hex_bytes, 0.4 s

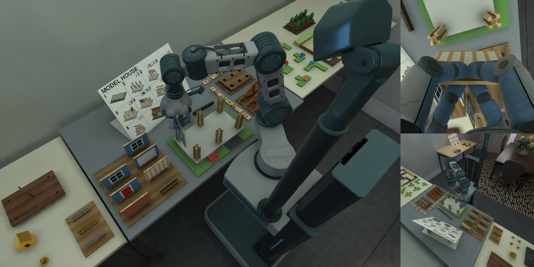R -84 762 573, 0 100 0, -35 0 -94, 8, tips 0 -12 157, 13 0 156, 0 15 157, -15 0 157. Base. Camera 1819, 0 82 57, 100 0 0

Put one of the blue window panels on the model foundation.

7C25F77DA7EE7F5DB4FFF8008008008008008007F3806804800800800800800800
